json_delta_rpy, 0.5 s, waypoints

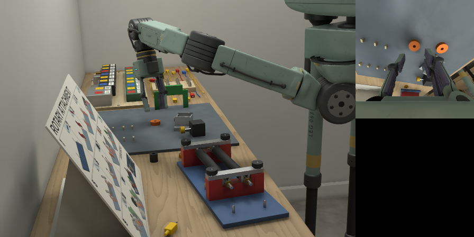R 394 -545 76, 6 25 -97, -97 24 0, 46. Base. Camera 1323 672 483, -62 -73 -29, -76 65 -5

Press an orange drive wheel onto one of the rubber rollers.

{"arm": {"position": {"x": 0.1, "y": -7.2, "z": -13.7}, "rotation": {"roll": -0.3, "pitch": 0.0, "yaw": -0.1}}, "base": {"forward": -0.1, "left": -0.1, "turn_left": 0.0}}
